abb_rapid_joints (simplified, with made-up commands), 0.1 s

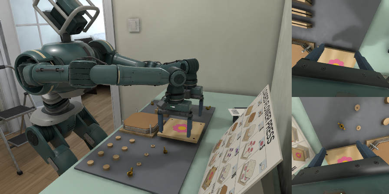R joints 97 14 -106 56 -76 83 -49, 592 -106 834, 0 0 -100, -100 0 0, 96. L joints 74 7 -54 54 56 -106 -53, 591 91 832, -1 1 -100, 100 -1 -1, 96. Torso joints 269. Base. Camera 818 -813 1232, -41 85 -33, 91 42 -4
T_ROB_R: MoveAbsJ [97.0,13.8,-105.6,56.2,-76.3,82.7,-49.4], v10, fine, tool0;
T_ROB_R: g_MoveTo 96.1;
T_ROB_L: MoveAbsJ [73.8,7.1,-54.3,54.4,55.9,-106.4,-53.3], v10, fine, tool0;
T_ROB_L: g_MoveTo 96.2;
Set_torso [269.3];
Set_base [0.0,0.0,0.0];

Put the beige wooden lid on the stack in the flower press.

T_ROB_R: MoveAbsJ [94.9,13.3,-106.3,56.2,-77.7,80.4,-48.7], v150, fine, tool0;
T_ROB_L: MoveAbsJ [71.6,7.3,-54.8,54.5,55.0,-103.9,-53.4], v150, fine, tool0;
Set_base [0.3,0.0,0.0];
